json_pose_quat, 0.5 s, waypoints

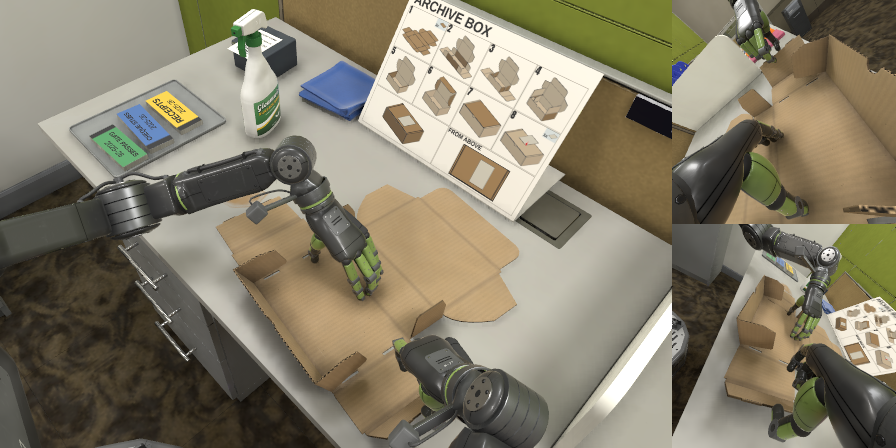R 541 -208 66, 1 6 -100, 20 98 6, 33, tips 15 14 110, 15 81 111, 6 44 74, -10 40 66, -21 39 60. L 584 45 16, 2 -2 -100, -23 97 -2, 96, tips 16 8 123, 21 -105 125, 4 -107 125, -12 -107 121, -28 -104 102. Base. Camera 273 -398 781, 37 54 -76, 83 -56 1
{"right": {"position": [0.541, -0.208, 0.066], "rotation": [0.004, 0.102, 0.994, 0.029], "gripper": 0.033, "thumb": [0.015, 0.014, 0.110], "index": [0.015, 0.081, 0.111], "middle": [0.006, 0.044, 0.074], "ring": [-0.010, 0.040, 0.066], "little": [-0.021, 0.039, 0.060]}, "left": {"position": [0.584, 0.045, 0.016], "rotation": [0.008, -0.117, 0.993, -0.009], "gripper": 0.096, "thumb": [0.016, 0.008, 0.123], "index": [0.021, -0.105, 0.125], "middle": [0.004, -0.107, 0.125], "ring": [-0.012, -0.107, 0.121], "little": [-0.028, -0.104, 0.102]}, "base": [0.000, 0.000, 0.000]}

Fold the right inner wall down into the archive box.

{"right": {"position": [0.544, -0.248, 0.009], "rotation": [-0.002, 0.102, 0.994, 0.034], "gripper": 0.034, "thumb": [0.015, 0.013, 0.111], "ring": [-0.010, 0.041, 0.066], "little": [-0.021, 0.039, 0.059]}, "left": {"position": [0.582, 0.045, 0.002], "rotation": [-0.003, -0.112, 0.994, 0.011], "thumb": [0.014, 0.008, 0.123], "index": [0.021, -0.106, 0.124], "middle": [0.005, -0.111, 0.125], "little": [-0.028, -0.105, 0.102]}, "base": [0.000, 0.000, 0.001]}
